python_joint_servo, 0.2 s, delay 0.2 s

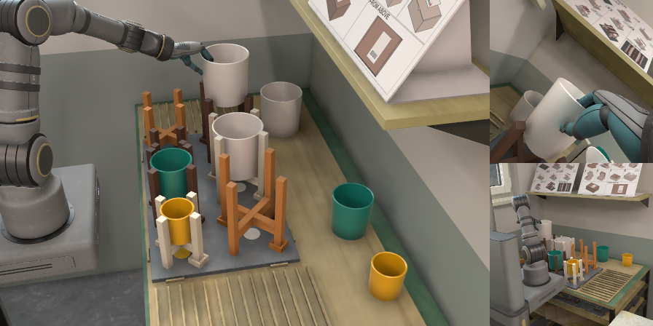R joints -72 19 -22 105 -78 35 116, 472 350 286, 42 13 -90, 91 -2 42, 2, tips 14 32 105, 20 46 105, 5 46 105. Torso joints 589. Base. Camera 314 -929 929, 16 79 -59, 98 -21 -1
arm.servo_j([-1.259, 0.337, -0.386, 1.824, -1.367, 0.618, 2.022])
arm.gripper.move(0.002)
arm.move_thumb(0.014, 0.032, 0.105)
arm.move_index(0.020, 0.046, 0.105)
arm.move_middle(0.005, 0.046, 0.105)
torso.move(0.589)
base.move(0.000, 0.000, 0.000)

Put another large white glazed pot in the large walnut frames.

arm.servo_j([-1.324, 0.514, -0.465, 1.888, -1.605, 0.558, 2.410])
arm.gripper.move(0.000)
arm.move_thumb(0.017, 0.046, 0.099)
arm.move_index(0.019, 0.043, 0.104)
arm.move_middle(0.005, 0.041, 0.102)
